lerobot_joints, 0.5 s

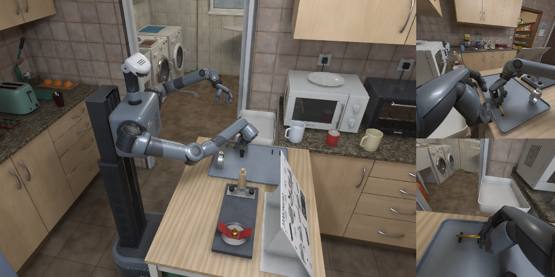R joints 68 3 -48 54 84 -71 -8, 556 193 22, -46 8 -88, 37 92 -11, 1, tips 16 33 123, 24 57 124, 6 44 66, -13 41 58. L joints -17 69 38 124 112 -65 20, 464 324 222, -1 -66 -75, -98 17 -13, 12, tips 17 -26 108, 26 -66 109, 6 -44 74, -13 -40 66. Torso joints 658. Base. Camera 551 -1178 1005, -10 82 -56, 99 12 0
{"right_j1.pos": 68.4, "right_j2.pos": 3.1, "right_j3.pos": -47.9, "right_j4.pos": 54.0, "right_j5.pos": 84.0, "right_j6.pos": -71.5, "right_j7.pos": -7.7, "right_grip.pos": 1, "right_thumb_x.pos": 16.1, "right_thumb_y.pos": 32.9, "right_thumb_z.pos": 123.1, "right_index_x.pos": 24.4, "right_index_y.pos": 56.6, "right_index_z.pos": 124.4, "right_middle_x.pos": 5.6, "right_middle_y.pos": 44.0, "right_middle_z.pos": 66.1, "right_ring_x.pos": -13.3, "right_ring_y.pos": 41.0, "right_ring_z.pos": 58.3, "left_j1.pos": -17.1, "left_j2.pos": 69.4, "left_j3.pos": 37.5, "left_j4.pos": 123.9, "left_j5.pos": 111.6, "left_j6.pos": -64.6, "left_j7.pos": 20.3, "left_grip.pos": 13, "left_thumb_x.pos": 17.4, "left_thumb_y.pos": -26.1, "left_thumb_z.pos": 108.1, "left_index_x.pos": 25.7, "left_index_y.pos": -66.1, "left_index_z.pos": 108.9, "left_middle_x.pos": 5.6, "left_middle_y.pos": -44.1, "left_middle_z.pos": 74.4, "left_ring_x.pos": -13.1, "left_ring_y.pos": -40.4, "left_ring_z.pos": 66.3, "t1.pos": 658.0, "forward.pos": 0.0, "left.pos": 0.0, "turn_left.pos": 0.0}

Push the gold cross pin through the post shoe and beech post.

{"right_j1.pos": 65.8, "right_j2.pos": 13.6, "right_j3.pos": -48.7, "right_j4.pos": 80.5, "right_j5.pos": 80.8, "right_j6.pos": -73.2, "right_j7.pos": 14.5, "right_grip.pos": 0, "right_thumb_x.pos": 18.1, "right_thumb_y.pos": 41.9, "right_thumb_z.pos": 120.6, "right_index_x.pos": 23.4, "right_index_y.pos": 47.6, "right_index_z.pos": 120.9, "right_middle_x.pos": 5.6, "right_middle_y.pos": 44.5, "right_middle_z.pos": 63.7, "right_ring_x.pos": -13.4, "right_ring_y.pos": 42.4, "right_ring_z.pos": 56.6, "left_j1.pos": -17.1, "left_j2.pos": 69.4, "left_j3.pos": 37.6, "left_j4.pos": 123.9, "left_j5.pos": 111.7, "left_j6.pos": -64.7, "left_j7.pos": 20.3, "left_grip.pos": 13, "left_thumb_x.pos": 17.4, "left_thumb_y.pos": -26.2, "left_thumb_z.pos": 108.1, "left_index_x.pos": 25.3, "left_index_y.pos": -66.2, "left_index_z.pos": 108.8, "left_middle_x.pos": 5.6, "left_middle_y.pos": -44.1, "left_middle_z.pos": 74.6, "left_ring_x.pos": -13.3, "left_ring_y.pos": -40.0, "left_ring_z.pos": 65.8, "t1.pos": 657.8, "forward.pos": 0.0, "left.pos": 0.0, "turn_left.pos": 0.0}
